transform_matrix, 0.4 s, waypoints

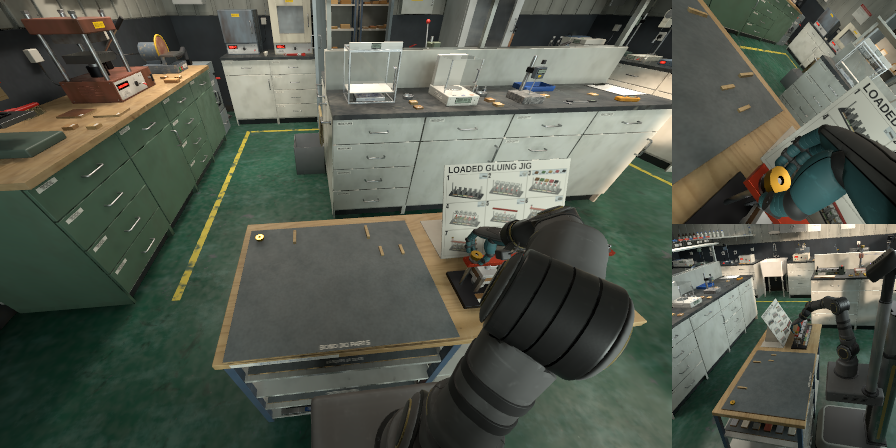R 409 -256 144, -1 -1 -100, 99 14 -1, 30, tips 13 18 105, 17 60 105, 3 60 105. Base. Camera 23 150 632, 74 -8 -67, -10 -99 0
matrix: -0.135 0.991 -0.007 0.409 0.991 0.135 -0.007 -0.256 -0.006 -0.007 -1.000 0.144; gripper: 0.030; thumb: 0.013 0.018 0.105; index: 0.017 0.060 0.105; middle: 0.003 0.060 0.105
base: 0.000 0.000 0.000

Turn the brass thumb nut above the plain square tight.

matrix: -0.941 0.339 -0.003 0.410 0.339 0.941 -0.001 -0.256 0.003 -0.002 -1.000 0.144; gripper: 0.029; index: 0.017 0.060 0.106; middle: 0.003 0.059 0.105
base: 0.000 0.001 0.000
